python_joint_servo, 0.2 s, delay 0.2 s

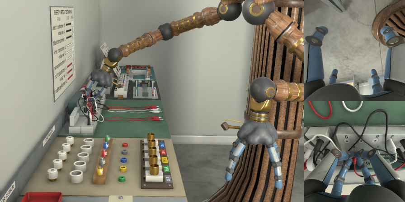R joints 47 73 -105 90 48 -55 12, 833 -246 76, 49 4 -87, 60 71 37, 9, tips 0 -13 177, 12 0 175, 2 15 176, -16 -2 176. L joints -25 -54 67 130 48 -97 96, 158 597 51, 0 0 -100, 45 -89 0, 195, tips 0 110 179, 110 0 179, 0 -110 179, -110 0 179. Torso joints 458. Base. Camera 550 1700 576, -3 -97 -25, -100 3 3
right.servo_j([0.824, 1.266, -1.841, 1.572, 0.837, -0.962, 0.206])
right.gripper.move(0.009)
right.move_thumb(0.000, -0.013, 0.177)
right.move_index(0.012, 0.000, 0.175)
right.move_middle(0.002, 0.015, 0.176)
right.move_ring(-0.016, -0.002, 0.176)
left.servo_j([-0.438, -0.937, 1.163, 2.261, 0.845, -1.698, 1.681])
left.gripper.move(0.195)
left.move_thumb(0.000, 0.110, 0.179)
left.move_index(0.110, 0.000, 0.179)
left.move_middle(0.000, -0.110, 0.179)
left.move_ring(-0.110, 0.000, 0.179)
torso.move(0.458)
base.move(0.000, 0.000, 0.000)

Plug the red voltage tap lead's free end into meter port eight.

right.servo_j([0.818, 1.250, -1.846, 1.552, 0.826, -0.950, 0.202])
right.gripper.move(0.000)
right.move_thumb(0.000, 0.002, 0.167)
right.move_index(-0.009, 0.000, 0.161)
right.move_middle(0.000, -0.009, 0.161)
right.move_ring(0.008, 0.000, 0.161)
left.servo_j([-0.440, -0.937, 1.164, 2.261, 0.845, -1.699, 1.683])
